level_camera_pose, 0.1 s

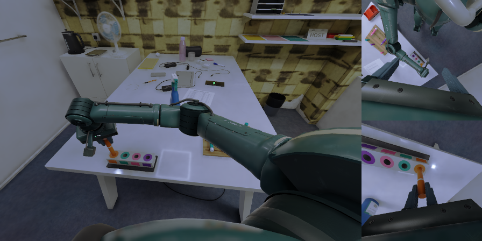R -289 423 363, -14 94 31, -92 0 -40, 18. L -101 -58 155, 0 100 0, -87 0 -50, 110. Base. Head -30 41. Camera 555, 0 66 76, 100 0 0
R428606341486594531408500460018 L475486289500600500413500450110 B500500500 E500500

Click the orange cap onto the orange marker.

R428607341486594531408500460000
